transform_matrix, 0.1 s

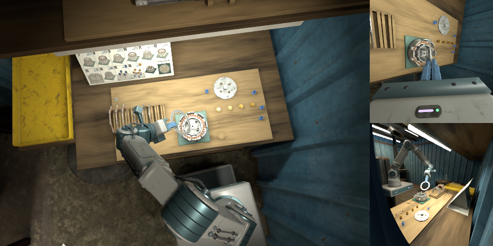R 460 131 209, 19 -66 -73, 7 -73 68, 2. Base. Camera 284 122 1128, 18 -5 -98, -23 -97 0
matrix: 0.979 0.067 0.192 0.460 0.179 -0.730 -0.659 0.131 0.096 0.680 -0.727 0.209; gripper: 0.002
base: 0.000 0.000 0.000

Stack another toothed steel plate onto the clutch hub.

matrix: 0.966 0.083 0.246 0.443 0.244 -0.610 -0.754 0.117 0.087 0.788 -0.609 0.196; gripper: 0.000
